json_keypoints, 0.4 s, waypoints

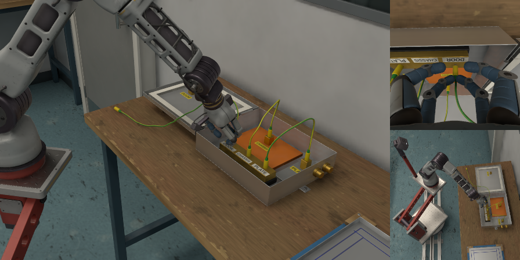R 428 -611 77, 31 -31 -90, 70 71 0, 30, tips 18 -23 130, 18 23 131, -18 9 146, -18 -8 146. Base. Camera -618 -659 758, 84 12 -54, 15 -99 2
{"arm": {"points": [391.0, -574.5, 185.2, 410.5, -629.0, 77.2, 445.6, -593.6, 77.1], "thumb": [18.4, -22.7, 130.3], "index": [18.4, 23.2, 130.8], "middle": [-18.4, 9.0, 146.3], "ring": [-18.4, -7.9, 146.2]}, "base": [0.0, 0.0, 0.000]}

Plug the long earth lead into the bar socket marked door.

{"arm": {"points": [391.2, -574.5, 182.6, 410.5, -629.0, 74.5, 445.8, -593.4, 74.4], "thumb": [18.4, -22.7, 129.9], "index": [18.4, 22.6, 131.3], "middle": [-18.4, -15.0, 133.1], "ring": [-18.4, 15.3, 133.1]}}
